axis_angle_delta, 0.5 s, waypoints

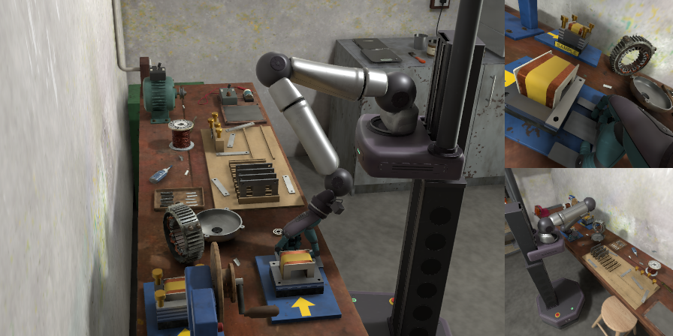R 319 291 11, -5 24 -97, 98 17 -1, 27, tips 16 17 107, 16 76 107, 6 43 74, -10 40 66, -21 40 60. Base. Camera 387 1650 994, 4 -89 -46, -100 -5 2

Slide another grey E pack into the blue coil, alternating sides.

position: 0.0 0.0 -0.3; rotation: 0.00 -0.98 -0.19 0.5; gripper: 2.0; thumb: 0.0 0.5 0.0; index: 0.0 -0.5 0.0; ring: 0.0 0.0 0.0; little: 0.0 0.0 0.0
base: 0.0 0.0 0.0
